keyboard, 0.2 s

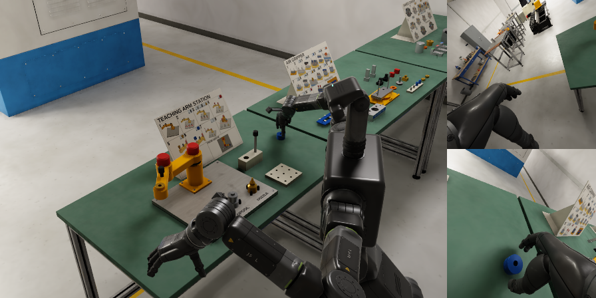R 253 1187 2044, 0 100 0, -12 0 99, 68, tips 15 5 124, 24 88 125, 6 89 125, -10 40 66, -21 39 60. L -137 851 803, 0 100 0, 97 0 -24, 96, tips 15 12 123, 21 -106 124, 4 -106 125, -13 -107 122, -28 -104 102. Base. Camera 1234, -2 53 85, 100 3 0

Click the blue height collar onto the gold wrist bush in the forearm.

R> f7 x9 thumb 0 4 0 index 0 -5 0 middle 0 -5 0
